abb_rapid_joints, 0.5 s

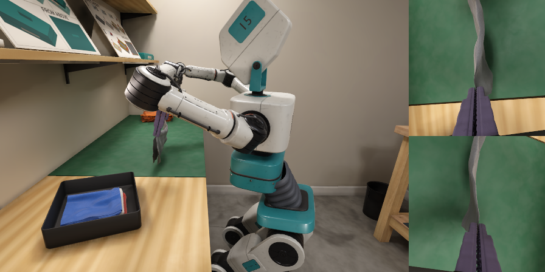R joints 117 32 -101 80 -63 79 -70, 550 -111 170, 15 29 -94, 87 41 26, 3. L joints 126 44 -98 117 -76 84 6, 433 143 171, 32 -7 -94, -88 -40 -27, 2. Torso joints 223. Base. Camera -77 876 443, 36 -88 -31, -92 -39 2
T_ROB_R: MoveAbsJ [116.9,32.1,-101.1,79.6,-62.9,79.2,-70.2], vmax, fine, tool0;
T_ROB_R: g_MoveTo 2.7;
T_ROB_L: MoveAbsJ [125.8,43.6,-97.6,116.8,-75.9,84.4,5.7], vmax, fine, tool0;
T_ROB_L: g_MoveTo 2.3;
Set_torso [223.2];
Set_base [0.0,0.0,0.0];

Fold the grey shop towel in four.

T_ROB_R: MoveAbsJ [115.5,28.5,-99.6,72.3,-64.4,77.2,-74.1], vmax, fine, tool0;
T_ROB_R: g_MoveTo 5.2;
T_ROB_L: MoveAbsJ [126.1,42.6,-98.3,113.2,-80.5,85.2,3.4], vmax, fine, tool0;
T_ROB_L: g_MoveTo 0.0;
